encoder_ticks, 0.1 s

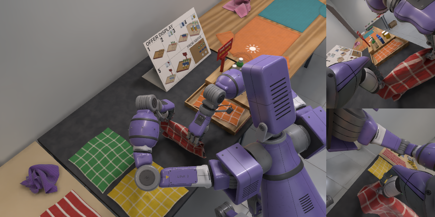R joints 137 4 -80 105 110 -61 -9, 314 190 141, 0 0 -100, -35 94 0, 0, tips 17 49 123, 21 65 124, 4 55 126, -13 56 122. L joints 117 70 -59 104 114 -83 -33, 481 251 140, 0 0 -100, -34 94 0, 0, tips 16 -43 122, 20 -57 125, 4 -55 124, -12 -52 122. Torso joints 277. Base. Camera -282 653 1256, 57 -29 -77, -48 -88 -3
3612,2095,1137,3238,3294,1357,1946,0,17,49,123,21,65,124,4,55,126,-13,56,122,3384,2841,1378,3228,3341,1107,1672,0,16,-43,122,20,-57,125,4,-55,124,-12,-52,122,277,0,0,2048

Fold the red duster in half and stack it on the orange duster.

3613,2096,1138,3240,3295,1356,1947,0,17,67,114,21,58,122,5,46,122,-13,56,121,3384,2840,1379,3228,3342,1107,1672,0,17,-59,115,20,-44,120,4,-51,122,-13,-52,122,277,0,0,2048
